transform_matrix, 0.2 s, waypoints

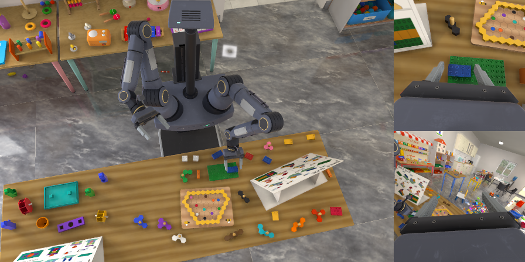R 320 -212 1264, 85 52 -10, 51 -76 41, 110. L 417 179 813, 65 -3 -76, -4 -100 0, 74. Base. Camera 919 -174 2579, -40 10 -91, 18 98 2
right matrix: -0.139 0.511 0.848 0.320 0.393 -0.758 0.521 -0.212 0.909 0.406 -0.095 1.264; gripper: 0.110
left matrix: 0.758 -0.041 0.651 0.417 -0.031 -0.999 -0.026 0.179 0.652 0.000 -0.759 0.813; gripper: 0.074
base: 0.000 0.000 0.000

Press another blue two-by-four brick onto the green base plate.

right matrix: -0.123 0.595 0.794 0.341 0.382 -0.710 0.591 -0.191 0.916 0.376 -0.140 1.233; gripper: 0.073
left matrix: 0.738 -0.048 0.673 0.431 -0.038 -0.999 -0.030 0.200 0.674 -0.004 -0.739 0.846
